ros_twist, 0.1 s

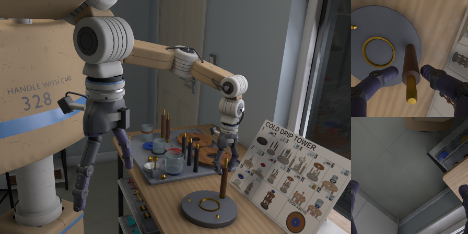R 366 -183 398, 0 0 -100, 0 100 0, 126, tips 0 -74 146, 0 74 147. L 439 439 138, 0 0 -100, 48 88 0, 28, tips 0 22 146, 0 -22 146. Base. Camera 651 -599 687, -35 88 -33, 92 38 5

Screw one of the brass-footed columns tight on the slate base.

right_twist: {linear: {x: 0.000, y: 0.000, z: 0.000}, angular: {x: 0.00, y: 0.00, z: 0.00}}
right_gripper: {position: 0.126}
right_thumb: {thumb_x: 0.000, thumb_y: 0.000, thumb_z: 0.000}
right_index: {index_x: 0.000, index_y: 0.000, index_z: 0.000}
left_twist: {linear: {x: -0.001, y: 0.005, z: -0.004}, angular: {x: 0.00, y: 0.01, z: 2.07}}
left_gripper: {position: 0.028}
left_thumb: {thumb_x: 0.000, thumb_y: 0.000, thumb_z: 0.000}
left_index: {index_x: 0.000, index_y: 0.000, index_z: 0.000}
cmd_vel: {linear: {x: 0.000, y: 0.000}, angular: {z: 0.00}}
